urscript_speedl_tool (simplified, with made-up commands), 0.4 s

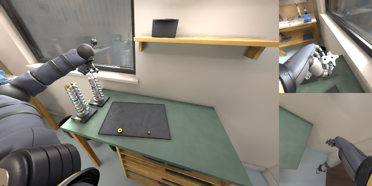R 545 275 132, 0 100 0, 51 0 86, 96, tips 15 -12 123, 21 106 124, 4 106 125, -13 107 122, -28 104 102. L -324 266 604, 14 85 50, 97 -1 -25, 18, tips 16 -24 106, 17 -70 107, 7 -45 63, -10 -43 56, -22 -41 51. Base. Head 30 36. Camera 554, 0 59 81, 100 0 0

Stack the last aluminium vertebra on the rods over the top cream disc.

right: speedl(in_tool([0.000, 0.000, 0.000, 0.00, 0.00, 0.00]), a=5)
right: rq_move(0)
right: set_thumb([0.000, 0.000, 0.000])
right: set_index([0.000, 0.000, 0.000])
right: set_middle([0.000, 0.000, 0.000])
right: set_ring([0.000, 0.000, 0.000])
right: set_little([0.000, 0.000, 0.000])
left: speedl(in_tool([0.009, -0.079, 0.004, -0.01, 0.00, 0.04]), a=5)
left: rq_move(247)
left: set_thumb([0.000, 0.000, 0.000])
left: set_index([0.000, 0.000, 0.000])
left: set_middle([0.000, 0.000, 0.000])
left: set_ring([0.000, 0.000, 0.000])
left: set_little([0.000, 0.000, 0.000])
set_base([0.000, 0.000, 0.000])
set_head([0.00, 0.00])
